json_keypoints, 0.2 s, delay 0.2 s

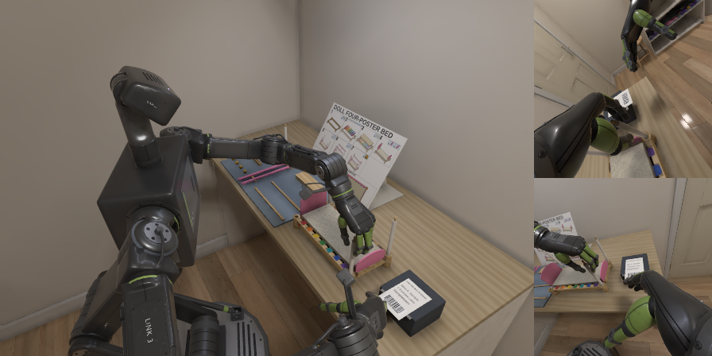R 448 -287 180, -25 71 -66, 97 18 -18, 96, tips 15 -12 123, 21 106 124, 4 106 125, -13 107 122, -28 104 102. L 516 -114 164, 3 -3 -100, -45 89 -4, 26, tips 15 -27 124, 24 -67 125, 6 -68 125, -10 -40 66, -22 -39 59. Base. Camera 271 -718 839, 4 82 -57, 99 -10 -7
{"right": {"points": [478.8, -372.2, 258.7, 392.2, -297.8, 190.0, 504.4, -276.5, 169.6], "thumb": [15.0, -12.0, 123.1], "index": [21.1, 105.6, 124.2], "middle": [4.0, 106.3, 125.3], "ring": [-12.5, 106.7, 121.6], "little": [-28.1, 104.4, 102.2]}, "left": {"points": [512.3, -109.6, 284.3, 505.6, -93.1, 163.5, 526.4, -133.9, 165.4], "thumb": [15.1, -26.5, 124.4], "index": [23.8, -67.2, 125.4], "middle": [6.1, -67.6, 125.4], "ring": [-9.6, -40.3, 65.6], "little": [-21.6, -39.2, 59.4]}, "base": [0.0, 0.0, 0.000]}

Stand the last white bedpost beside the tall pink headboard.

{"left": {"points": [511.6, -101.8, 333.1, 504.5, -85.3, 212.2, 526.2, -125.9, 214.2], "thumb": [15.0, -25.9, 124.8], "index": [23.8, -67.7, 125.3], "middle": [6.0, -67.8, 125.9], "ring": [-9.6, -40.4, 64.8], "little": [-21.3, -39.3, 58.6]}, "base": [0.0, -0.1, 0.000]}
